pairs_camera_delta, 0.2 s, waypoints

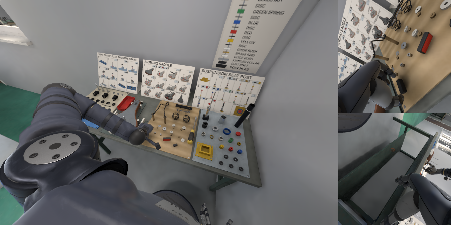R 233 501 552, 52 -41 75, -86 -21 47, 96, tips 15 -12 123, 21 106 124, 4 106 125, -13 107 122, -28 104 102. L -146 143 712, -31 52 79, -40 69 -61, 31, tips 15 -15 124, 15 -78 125, 6 -44 75, -10 -41 66, -21 -39 59. Head 32 49. Camera 1448, 0 -66 -75

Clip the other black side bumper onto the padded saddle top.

R: position x=+0 y=+0 z=+0 thumb thumb_x=+0 thumb_y=+0 thumb_z=+0 ring ring_x=+0 ring_y=+0 ring_z=+0 | L: position x=+0 y=+6 z=+8 grip=+1 thumb thumb_x=+0 thumb_y=+0 thumb_z=+0 index index_x=+0 index_y=+0 index_z=+0 middle middle_x=+0 middle_y=+0 middle_z=-1 ring ring_x=+0 ring_y=+0 ring_z=+0 little little_x=+0 little_y=+0 little_z=+0
